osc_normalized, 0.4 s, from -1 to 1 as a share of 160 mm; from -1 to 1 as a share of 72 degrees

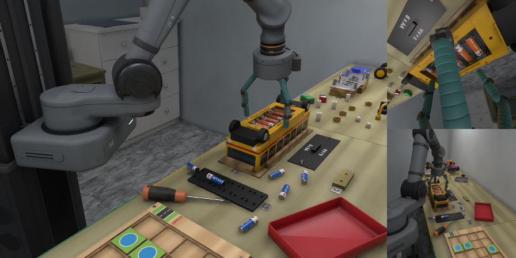R 543 242 104, 9 20 -98, -49 -85 -22, 128. Base. Camera 467 -644 461, -16 89 -42, 98 17 0

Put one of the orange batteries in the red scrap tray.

[0.072, 0.116, 0.160, -0.157, 0.090, 0.001, -0.32, 0.000, 0.000, 0.000]
